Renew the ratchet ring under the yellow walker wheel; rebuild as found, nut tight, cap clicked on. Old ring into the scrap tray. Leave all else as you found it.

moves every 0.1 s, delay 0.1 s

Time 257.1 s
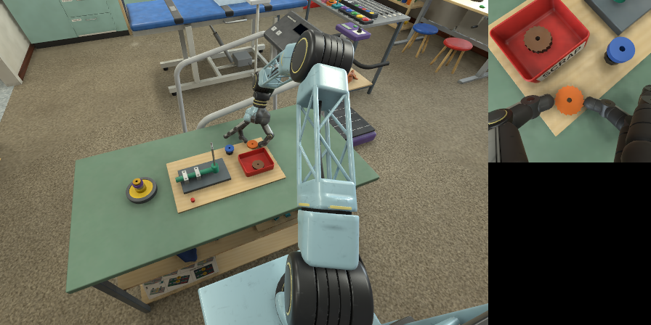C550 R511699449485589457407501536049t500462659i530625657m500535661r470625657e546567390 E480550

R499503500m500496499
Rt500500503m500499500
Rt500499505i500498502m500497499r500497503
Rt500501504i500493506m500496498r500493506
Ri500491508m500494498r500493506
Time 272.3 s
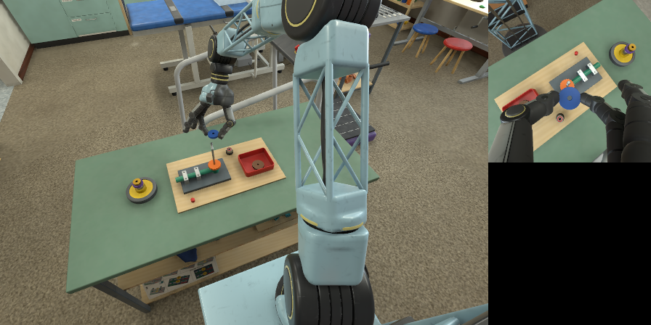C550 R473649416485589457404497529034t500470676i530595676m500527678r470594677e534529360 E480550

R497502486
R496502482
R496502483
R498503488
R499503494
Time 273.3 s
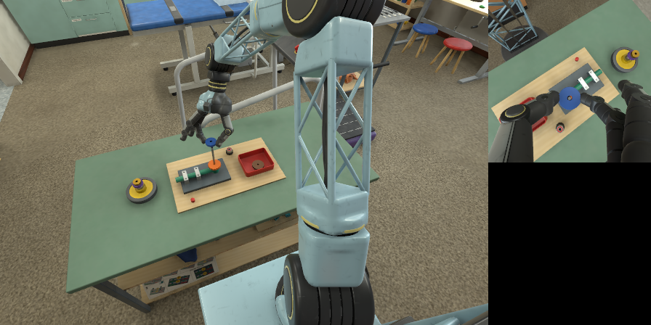C550 R472652408485589457404497529034t500470676i530595676m500527678r470594677e534526357 E480550

R500503500
R500503500
R500503500
R500502500
hold
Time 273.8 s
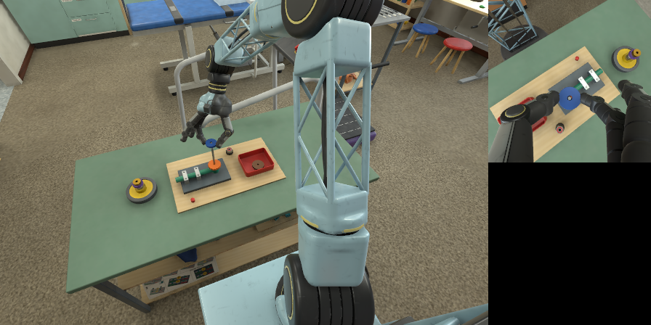C550 R472654408485589457404497529034t500470676i530595676m500527678r470594677e534527358 E480550

hold
hold
R501504500
R501513500
R500543500
R500569500
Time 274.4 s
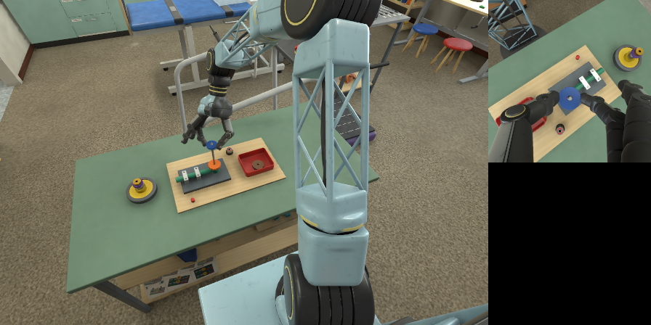C550 R472657409485589457404497529034t500470676i530595676m500527678r470594677e534528359 E480550

R500568500
R500546500
R500522499
R500511499
R501506500
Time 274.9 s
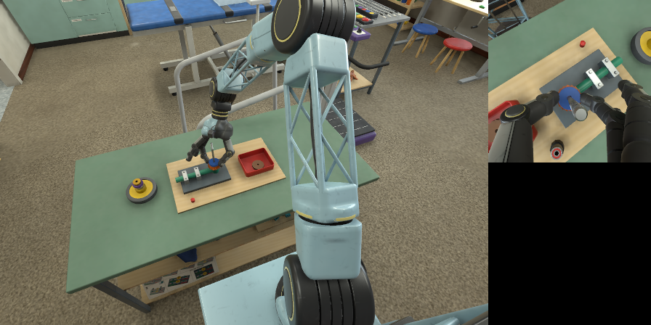C550 R472681408484589457404497529034t500470676i530595676m500527677r470594677e532540371 E480550

hold
hold
Rt500505499m500493499
Rt500501500m500500501
R500505500t500499500m500501500
hold
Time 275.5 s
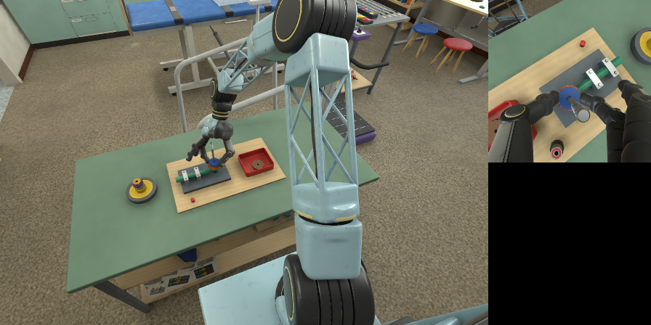C550 R472681409484589457404496529034t500470676i530595676m500527677r470594677e532540372 E480550

Rt500499500m500501500
Rt500498500
R500501500t500494500i500502499m500505500r500502499
R500498500t500492500i500515492m500507500r500516491
R500489499i500517491m500507501r500517491
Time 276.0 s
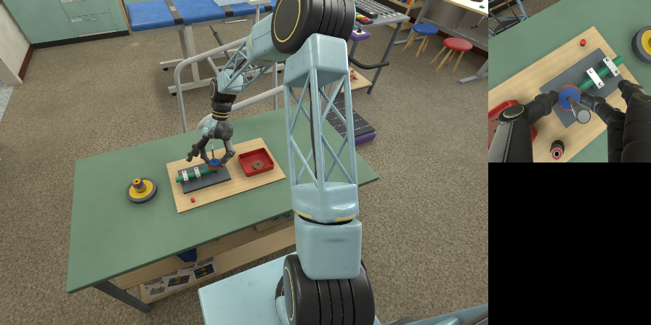C550 R472682409485589457404497529039t500467675i530596676m500530677r470594677e532540371 E480550

R500480500i500516490m500503501r500516490
R501477503502500499500t500500501i500514489r500516489
R503482507504500498500t500501500i500512491m500499500r500513490
R507494515508500497500i500509493r500509493
R512505523512500496500t500501500r500503497
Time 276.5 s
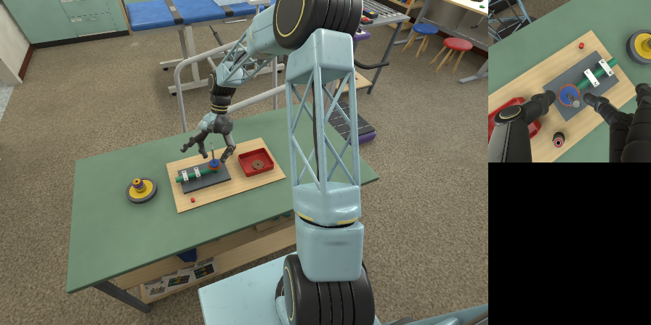C550 R472674410486590460404498529051t500462676i530620661m500536678r470621660e532535367 E480550

R516514532517499494500
R519517538520499492500
R519518540522500492500
R518517537520500493500
R514513528514500495500
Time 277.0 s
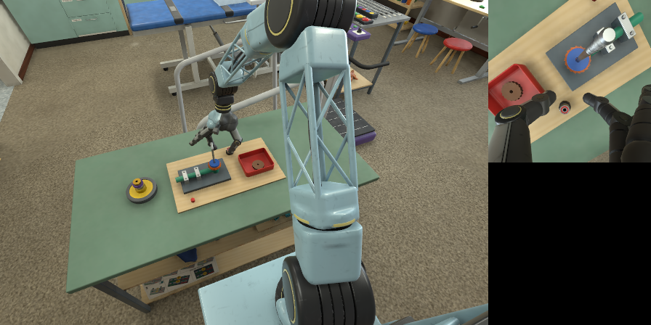C550 R481680426495599486404500528049t500463676i530624657m500535678r470624657e527533364 E480550

R510508519508499497500
R506505511504500499500
R503502505
hold
R500500501
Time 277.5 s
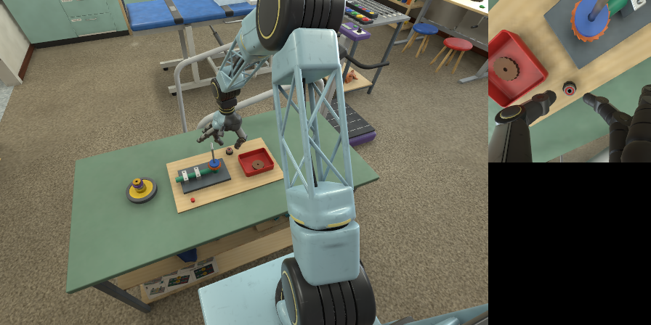C550 R485685436500600499404500528049t500463676i530624657m500535678r470624657e523534364 E480550

hold
hold
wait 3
R500506500
R499512500
R499517500
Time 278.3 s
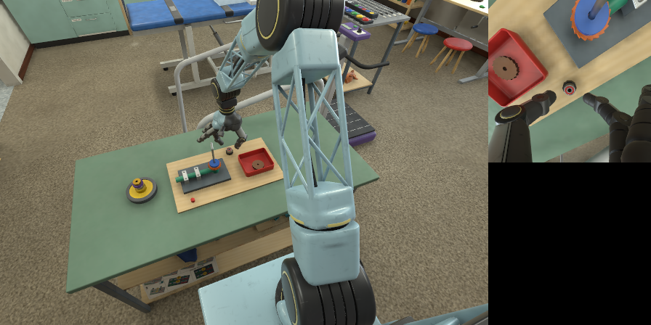C550 R485685436500600500404500528049t500463676i530624657m500535678r470624657e523534365 E480550

R499516500
R500512500
R500507500
R500504500
hold
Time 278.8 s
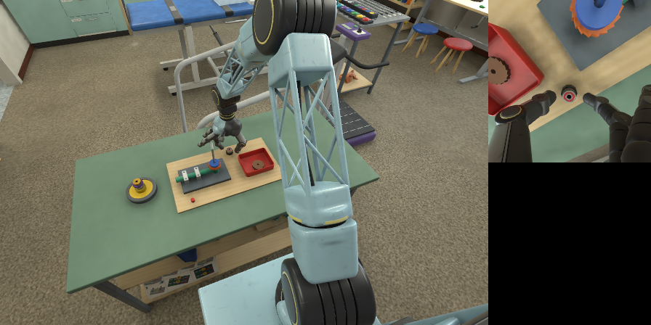C550 R485692436500600500404500528049t500463676i530624657m500535678r470624657e522538368 E480550

R500501500
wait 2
Rt500503500m500496500
Rt500505500m500495500
Rt500505500m500495500
Rt500505500m500495500
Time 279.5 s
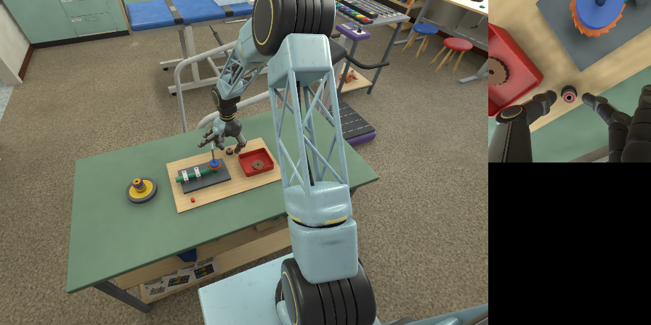C550 R485693436500600500404500528044t500465676i530624657m500532678r470624657e522538368 E480550

Rt500505500m500495500
Rt500505500m500495500
Rt500505500m500495500
Rt500505500m500495500
Rt500505500m500495500
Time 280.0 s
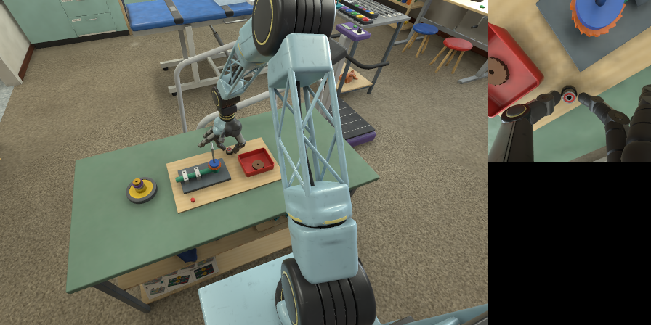C550 R485693436500600500404500528030t500472676i530624657m500525678r470624657e522538368 E480550

Rt500505500m500495500
Rt500501500m500499500
Rt500503499m500495498r500499501
Rt500506498i500496503m500489496r500493506
Rt500509496i500492506m500485494
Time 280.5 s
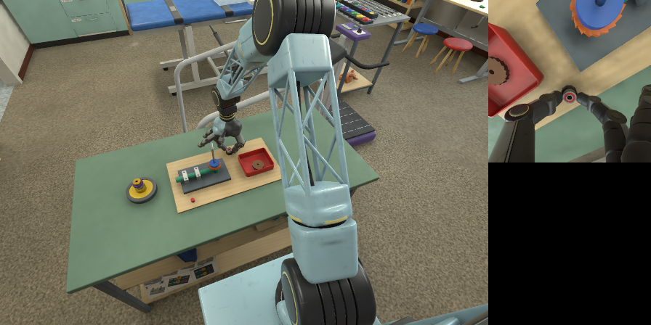C550 R485693436500600500404500528023t500476676i530624657m500522678r470624657e522538368 E480550

R500499500t500509497i500493506m500486495r500492506
R500497500t500509497i500492506m500486495r500492506
R500491500i500492506r500492506
R500482499i500492506r500492505
R499470497i500492505r500492505
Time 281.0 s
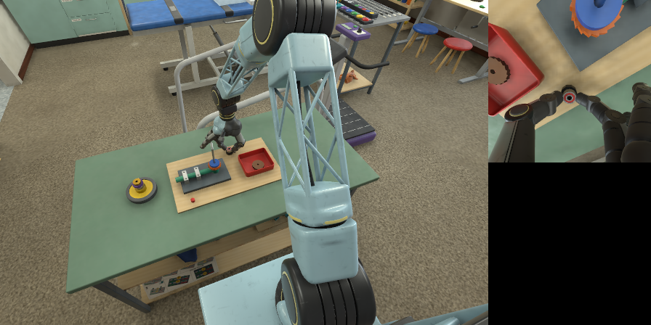C550 R485691436500600500404500528020t500477675i530613666m500520678r470612667e522537367 E480550

R497457494i500492505r500492505
R494450489r500492505
R491448481i500494503r500493504
R487452473
R483456467
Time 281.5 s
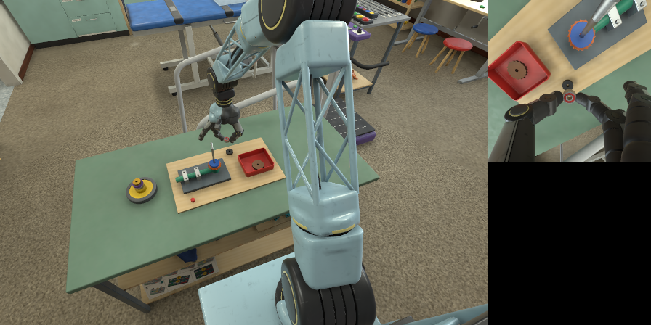C550 R483671432500600500404500528020t500477675i530603673m500520677r470600674e524526355 E480550

R481461464i500496502r500498500
R481465465
R485472470i500496502r500498501
R489480479
R493489488
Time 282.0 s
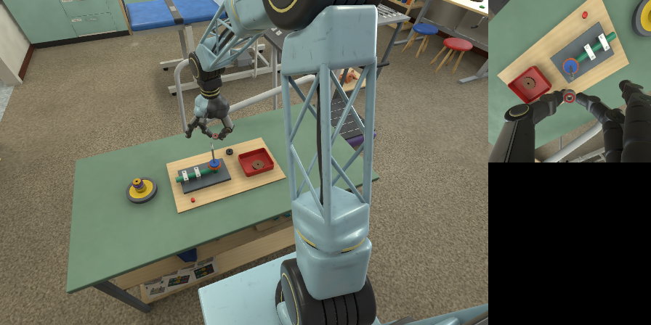C550 R474651415500600501404500528020t500477675i530597676m500520677r470597675e524513337 E480550

R497494495
R499498498
hold
R500500500
hold
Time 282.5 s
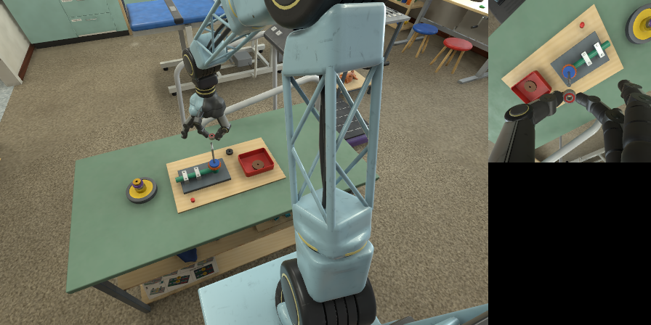C550 R472648412500600500404500528020t500477675i530596676m500520677r470596676e524512333 E480550

hold
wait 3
R500501496
R499501492
R499501490
R499501491500499500500
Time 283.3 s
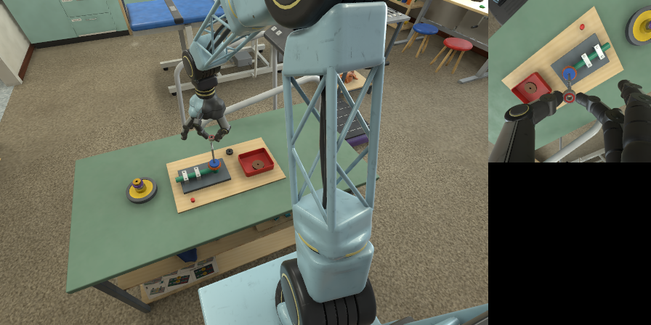C550 R472649410500600500404500528020t500477675i530596676m500520677r470596676e524511333 E480550

R499502494
R499502496
R499502498
R500502499
R500503500
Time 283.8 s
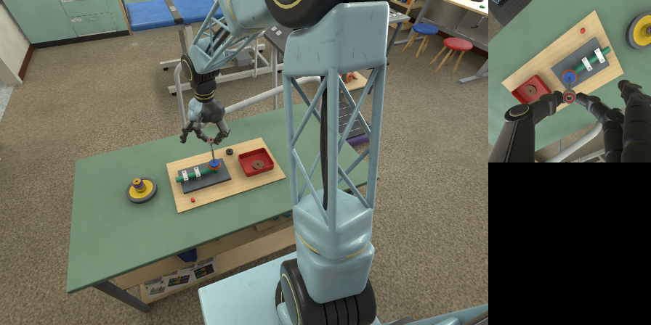C550 R472650407500600500404500527020t500477675i530596676m500520677r470596676e524511331 E480550

R500504500
R500504500
R500503500
R500503500
R500503500
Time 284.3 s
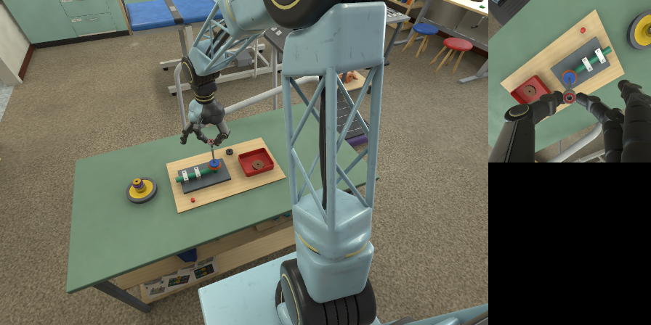C550 R472651407500600500404500527020t500477675i530596676m500520677r470596676e523511332 E480550

R500503500
hold
hold
hold
R501504500
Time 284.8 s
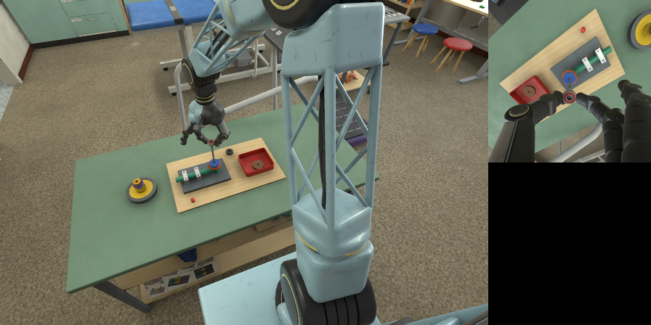C550 R472652407500600500404500527020t500477675i530596676m500520677r470596676e523512333 E480550

R501513499
R500540500
R500565500
R500563500
R501542499
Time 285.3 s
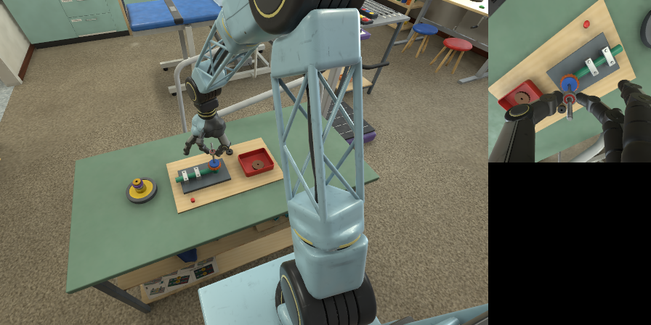C550 R472670407500600499404500527020t500477675i530596676m500520677r470596676e520516341 E480550

R501519499
R500510499
R500506500
hold
hold
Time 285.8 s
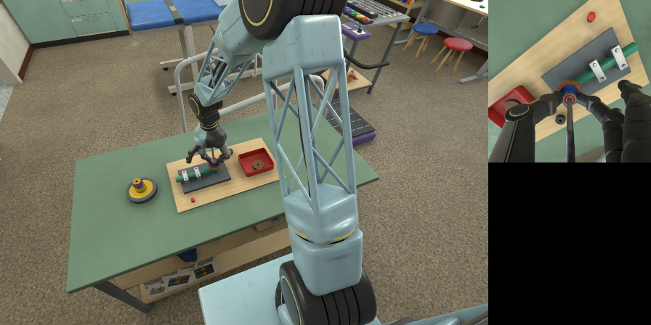C550 R472679407500600500404500527020t500477675i530596676m500520677r470596676e517521348 E480550

hold
Rt500507498i500499500m500489497r500499500
Rt500502499i500499500m500496499r500499500
Rt500499500i500501500m500501500r500501500
R500500500i500501500r500501500
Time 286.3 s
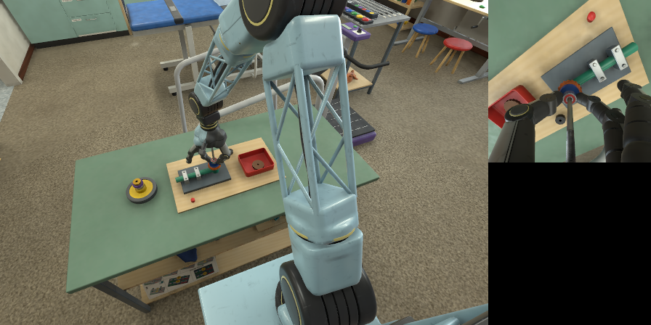C550 R472678407500600500404500527021t500476675i530594676m500521678r470595676e517521348 E480550

Rt500499500m500501500
Rt500499500m500501500
R500498500t500497500m500503500
R500495500t500493500i500509495m500508500r500509495
R500486500t500490500i500516491m500510500r500516491
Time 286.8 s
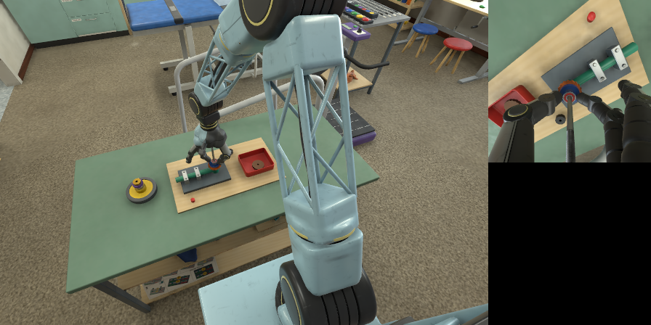C550 R472678407500600500404500527027t500474676i530596676m500524678r470596676e517521348 E480550

R500476500t500488500i500520487m500511500r500520487
R501460500i500516489r500515489
R501449499i500513490r500513490
R500444500i500509493m500502500r500509493
R497449499
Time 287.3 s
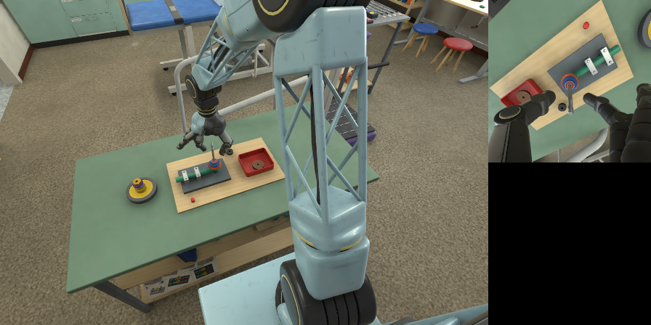C550 R472660407500600500404500527052t500461676i530621660m500536678r470621660e521515339 E480550

R490464497500499500500r500502498
R480481494500495500500
R466500490500483499500
R456513488499469499500
R449520486500460500500
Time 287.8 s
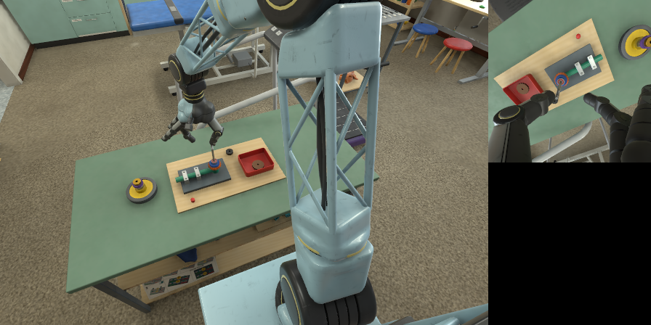C550 R462649404500600501401500512053t500461676i530624657m500537678r470624657e521511331 E480550

R447522484500456500500
R446522483500454500500
R444522484500454500500i500500499
R445522484500454501500
R446521484500454501500i500501499
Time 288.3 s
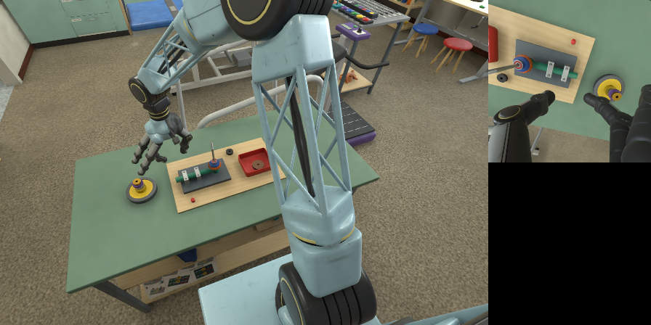C550 R435660397501600500422501438053t500461676i530623658m500537678r470624657e512520344 E480550

R446521484500454501500
R446521484501456501500
R448521484501460501500
R454519486500467501500
R465514489500481501500
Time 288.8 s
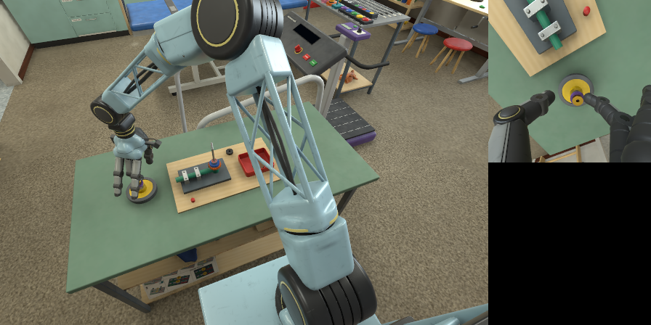C550 R408670389501600500487500401053t500461676i530625657m500537678r470624657e499534357 E480550

R477508493500493501500
R489503496
R496502499
hold
hold
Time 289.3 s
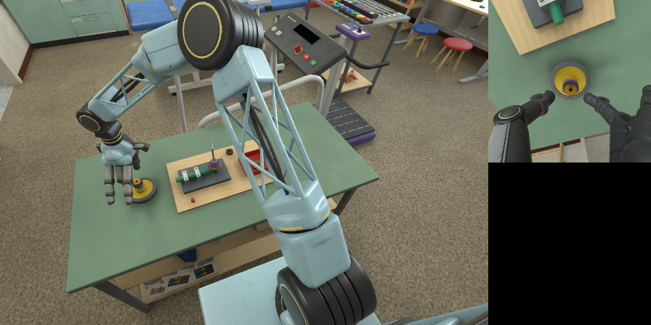C550 R399674386500600500499500400053t500461676i530625657m500537678r470624657e492541360 E480550

R500499500
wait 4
Rt500497501i500498501m500503501r500499501
Rt500484505i500490508m500516504r500491508
Rt500465505i500479515m500535504r500479515
Rt500454500i500472518m500540501r500472518
Rt500465497i500476513m500536496r500475513
Ri500485507m500522495r500485507
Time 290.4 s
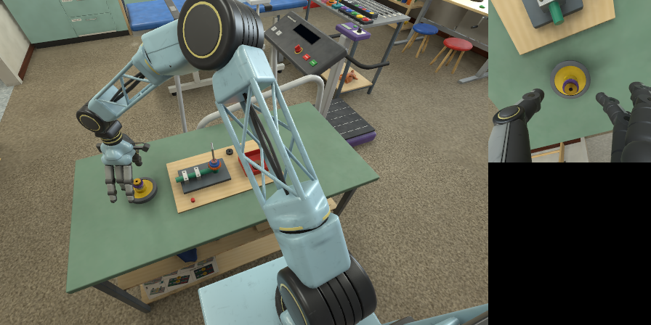C550 R399674386500600500498500400115t500431681i530605671m500569683r470605671e492541360 E480550

Rt500488496
hold
Rt500495498
R500505499t500501499i500496500m500496500r500496500
R500513499t500506500i500494500m500495500r500493500
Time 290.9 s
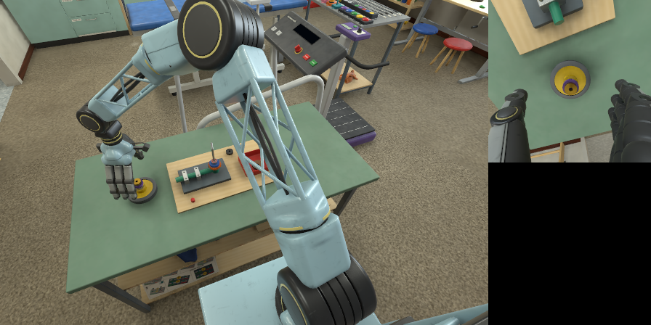C550 R399674386500600500498500400152t500408676i530591678m500590678r470591678e492541360 E480550

R500524498t500505500i500495500m500495500r500495500
R500533498t500504500i500495500m500495500r500495500
R500539498t500503500i500495500m500495500r500496500
R500540499t500503500
R500534499t500501500i500499500m500501500r500501500
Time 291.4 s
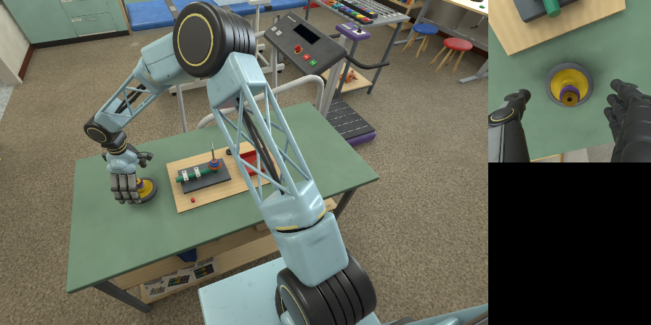C550 R399686386500600500498500400144t500415676i530582678m500581678r470581678e488547363 E480550

R501523500t500503501i500498501m500498501r500498501e494513507
R500513500t500499499i500501500m500499500r500499500e497508504
R501506500t500501500i500499500m500500499r500500499e498504502
R500503500t500506501i500497500m500498500r500498500e499501501
Rt500501500i500501500m500501500r500501500
